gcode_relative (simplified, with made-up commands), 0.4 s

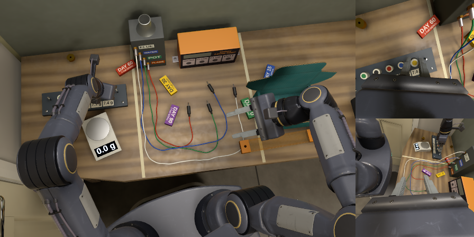R 283 -235 1076, 20 73 -65, 97 -6 23, 48. L 572 83 890, 30 -19 -94, -53 -85 0, 21. Base. Camera 109 -14 1965, 26 -9 -96, -32 -95 0

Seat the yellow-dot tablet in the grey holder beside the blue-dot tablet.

T1 G91 G1 X-37.5 Y-62.9 Z-70.8 A-12.7 B4.7 C-5.4 S48.5
T2 G91 G1 X1.1 Y-0.1 Z-7.8 A0.0 B0.0 C0.0 S18.5
